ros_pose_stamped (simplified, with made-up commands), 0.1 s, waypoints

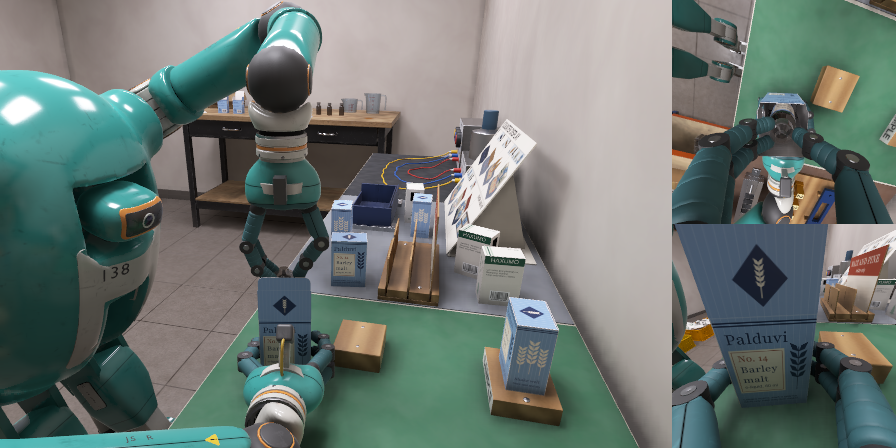R 442 -74 41, -17 97 -18, 98 18 1, 64, tips 0 -55 147, 12 26 150, -12 26 150. L 431 -74 158, 0 0 -100, 97 23 0, 18, tips 0 17 145, 12 -18 146, -12 -18 147. Base. Camera 599 -563 411, -19 92 -35, 98 21 1
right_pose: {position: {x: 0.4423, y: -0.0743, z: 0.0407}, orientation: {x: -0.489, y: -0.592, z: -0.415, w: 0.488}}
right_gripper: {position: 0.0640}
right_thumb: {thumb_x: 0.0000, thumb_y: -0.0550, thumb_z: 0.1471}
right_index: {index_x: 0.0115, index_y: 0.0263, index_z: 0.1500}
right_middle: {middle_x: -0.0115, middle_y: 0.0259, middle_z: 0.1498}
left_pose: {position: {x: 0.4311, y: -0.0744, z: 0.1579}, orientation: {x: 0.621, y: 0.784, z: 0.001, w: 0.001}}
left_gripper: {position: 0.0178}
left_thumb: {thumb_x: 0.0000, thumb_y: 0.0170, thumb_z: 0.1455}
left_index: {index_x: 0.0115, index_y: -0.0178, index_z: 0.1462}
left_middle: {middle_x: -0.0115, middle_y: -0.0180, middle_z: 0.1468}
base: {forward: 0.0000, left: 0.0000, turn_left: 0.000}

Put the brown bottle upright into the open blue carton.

right_pose: {position: {x: 0.4432, y: -0.0745, z: 0.0421}, orientation: {x: -0.486, y: -0.593, z: -0.418, w: 0.486}}
right_gripper: {position: 0.0491}
right_thumb: {thumb_x: 0.0000, thumb_y: -0.0470, thumb_z: 0.1479}
right_index: {index_x: 0.0115, index_y: 0.0206, index_z: 0.1491}
right_middle: {middle_x: -0.0115, middle_y: 0.0187, middle_z: 0.1480}
left_pose: {position: {x: 0.4310, y: -0.0753, z: 0.1199}, orientation: {x: 0.628, y: 0.779, z: -0.001, w: 0.003}}
left_gripper: {position: 0.0033}
left_thumb: {thumb_x: 0.0000, thumb_y: 0.0061, thumb_z: 0.1415}
left_index: {index_x: 0.0115, index_y: -0.0102, index_z: 0.1442}
left_middle: {middle_x: -0.0115, middle_y: -0.0083, middle_z: 0.1438}
base: {forward: 0.0000, left: -0.0003, turn_left: 0.000}
